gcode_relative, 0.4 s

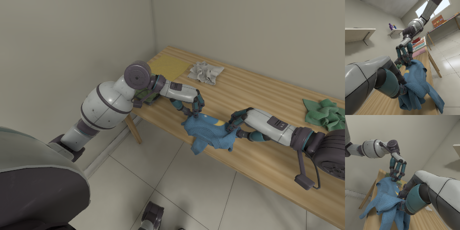R 510 -67 971, 20 39 -90, 40 81 44, 1, tips 20 43 154, 34 63 155, 7 66 156. L 514 91 968, 14 -41 -90, -27 86 -43, 0, tips 20 -46 154, 29 -66 156, 6 -65 155. Base. Head 26 54. Camera 199 32 1389, 52 25 -81, 44 -90 0

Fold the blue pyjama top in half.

T1 G91 G1 X0.0 Y0.0 Z0.0 A0.0 B0.0 C0.0 S0.0
M100 (base) 0.0 -53.4 0.1
